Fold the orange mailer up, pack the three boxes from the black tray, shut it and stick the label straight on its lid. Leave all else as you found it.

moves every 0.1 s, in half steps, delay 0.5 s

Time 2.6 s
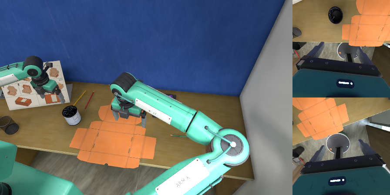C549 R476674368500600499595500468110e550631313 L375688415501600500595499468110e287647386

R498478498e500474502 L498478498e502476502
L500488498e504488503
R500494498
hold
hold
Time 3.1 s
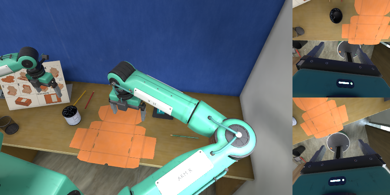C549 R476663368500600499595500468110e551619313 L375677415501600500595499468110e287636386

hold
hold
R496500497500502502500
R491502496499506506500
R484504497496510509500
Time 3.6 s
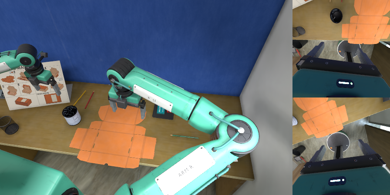C549 R476660368500600499595500468110e551616313 L375674415501600499595499468110e287632386

R480504496496516511500
R474506497493520515500
R468508498490524518500
R462508498487528522500
R458506498485534525500
R453506499480540529500
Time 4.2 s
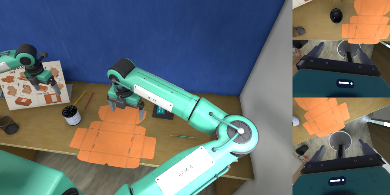C549 R473661368495600497593504463110e551617314 L375674415501600500595499468110e287632386

R449504500478544530500e499522506
R445500501473548531500
R442494505467550532500
R439490508460554535500
R440486514454558538500
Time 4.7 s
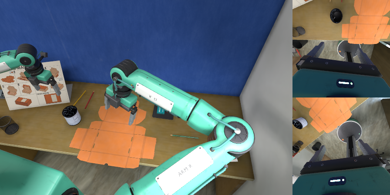C549 R464663368475596490579514440110e550621315 L375674415501600500595499468110e287632386

R443480519447562538500
R445476528442564537500
R450472535433564538500
R456468544425564540500
R465468554418564541500
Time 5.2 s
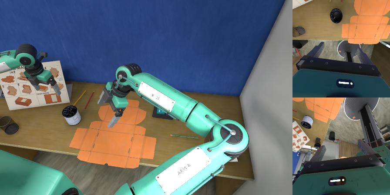C549 R449663370443580482539508408110e550628317 L375674415501600500595499468110e287632386

R472470566412564543500e493552503
R485474575405562546500e491556502
R500480584398560549500e489556502
R514490593394556550500e490556498
R527502601389554555500e488558498
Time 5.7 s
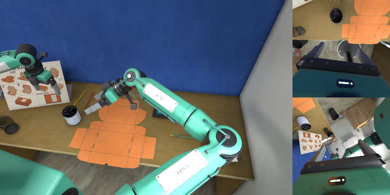C549 R436656380412545487490454412110e549637319 L375674415501600500595499468110e287632386

R538514604386550561500e489556496
R552530606383548566500e487558493
R566546607379548574500
R577562603378550581500
R587578595376550589500
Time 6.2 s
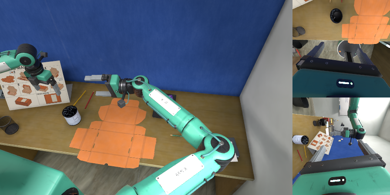C549 R435652402402505517494401491110e547650319 L375674415501600500595499468110e287632385

R590590579381548594500
R582596559387546594500
R568598538394544589500
R553598519402540580500
R540604502407538569500e485534495
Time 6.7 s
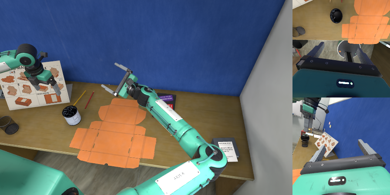C549 R451663430423489563561460568110e544663317 L375674415501600500595499468110e287632385

R531606490412534552500e484530501
R520602480423524527500e480526506
R519590475438514504500e479518512
R520578473448504483500e478514518
R526566475457496469500e477512524
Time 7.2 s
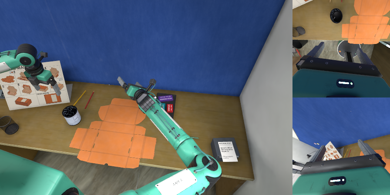C549 R469689442453517587567571522110e541675313 L375674415501600500595499468110e287632385

R530556473465488462500e474510525
R534548472467484459500e474510525
R535540470469480459500e474508525
R535534468471480463500e474508525
R533526468470480467500e475506524
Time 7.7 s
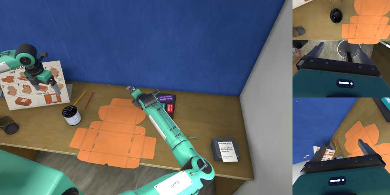C549 R475714437464561570558574466110e537681314 L375674415501600500595499468110e287632385

R532522464471480470500e475506522
R527514465473480474500e477504522
R526512464474480478500e480504520
R521508466473482482500e480504520
R519504467475484485500e480502518
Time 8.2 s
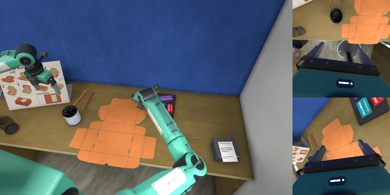C549 R483726429480587544584539461110e532684319 L375674415501600500595499468110e287632386

R517502469478484487500e483502515
R514500472482486490500e485502513
R513498476484490491500e485502511
R510496480485492493500e487500512
R507498483489492496500e490500508
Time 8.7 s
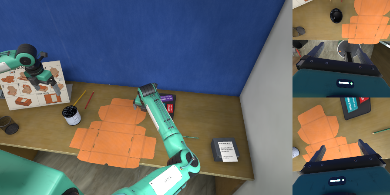C549 R489730421492598519595513471110e527685323 L375674415501600500595499468110e287632385

R505498487493494496500e493500507
R502498490e495500505
R501498494498500500500e495500505
hold
hold
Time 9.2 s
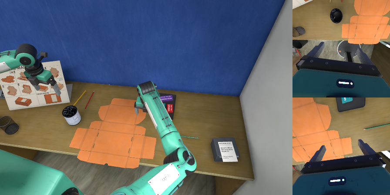C549 R493730415499600503598502481110e524686325 L375674415501600500595499468110e287632385

R500498498
hold
hold
R501496496
hold
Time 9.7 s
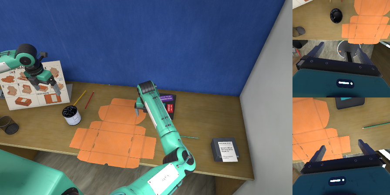C549 R493730413500600500598500483110e523686326 L375674415501600500595499468110e287632385

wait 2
R501516496500500500479 L509542506501498504484
R501534496500500500460 L520586514503496507468
R500544498500500500462 L527610520502494509500
R502542500500500500462 L527608520502494509484
R500542498 L525606517502494509500e540540522
R501542496502500500479 L525606517505494507484e543540521
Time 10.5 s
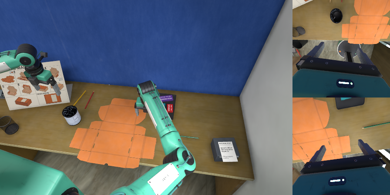C549 R493730413500600500598500483110e523686326 L375675415501600500595499468109e287632385

R501542496 L525606519505494507500e551540522
R503542496500500500485 L525606519505494507484
R500542498 L525606519502494509500
R500542498500498500489 L525606519502494509484
R498540500 L525606519505494507500
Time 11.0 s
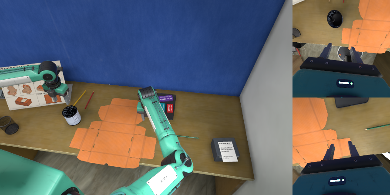C549 R493741413500600500598500483036e521689324 L381703421493600501596507473052e295642391

R498540498 L525606519505494507485e563548511
R498540498 L523606517503494507500e564550507
R500542498 L521604516503494507500e565552503
R500540500 L515604509e556554497
R498534500 L509594504e544548493
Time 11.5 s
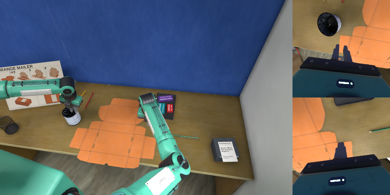C549 R493753413500600500599500483000e519693323 L388732427485599502596515479015e308654395

R498522498 L504564499502500500500
R499510496 L502528498
L500506500
R500498498
hold
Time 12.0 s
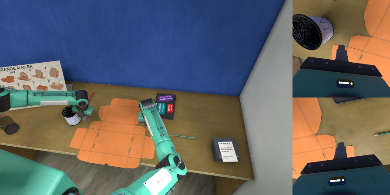C549 R493764413500600500599500483000e515696323 L393760431479598503596521483000e323667396

hold
hold
hold
L501496496
L499494496
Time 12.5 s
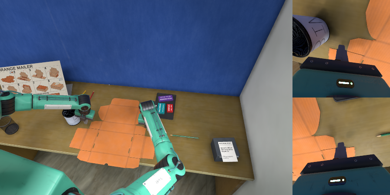C549 R493767413500600500599500483000e514697323 L393766431479598504596521483000e327671395

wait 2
L500498498
hold
R498504498 L502502498
R495514497500502500500 L505512497
R491522496 L507520497
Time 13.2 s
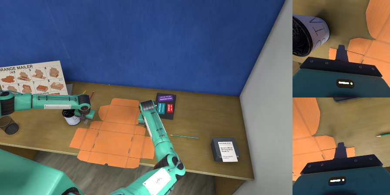C549 R493767413500600500599500483000e514697323 L393766430479598504596521483000e326671395

R490522498 L507522497
R490522498502500500500 L507520497500502500500
R491520496 L505518497
R495518495 L504514499
R496510497 L504508499
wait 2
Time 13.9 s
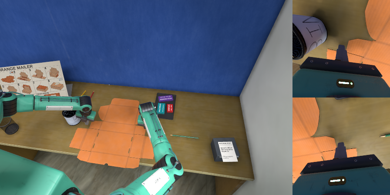C549 R491771413500600499598500482000e512698324 L394769430479598503596521483000e329673395

hold
R500502498
R500504498
R500506498
R500506498500502500500
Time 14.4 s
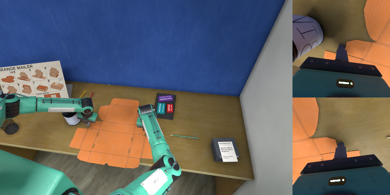C549 R490774413500600500598500482000e510699323 L395772430479598504596521483000e331675394

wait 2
R487504502 L509500498
R477502502 L513498496
R477502504 L513498496
R485500501
R488492500
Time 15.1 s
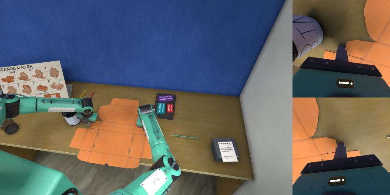C549 R490774413500600500598500482000e510699324 L395772430479598504596521483000e331675394

R486482499501500504500
R479460502503500515500
R469444504507498528500
R452440505507498534500e514498493
R437450508506498532500e502500498
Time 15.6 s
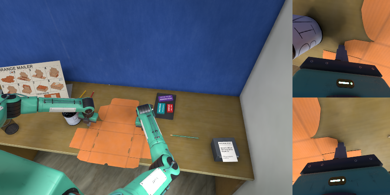C549 R488774413501600500598499482000e509699324 L397772430478598504596522483000e332676394

R424466511504500529500
R422482511505500525500
R429496510505500517500 L503498496
R437510510 L501498496500500498500
R445530509499500496500
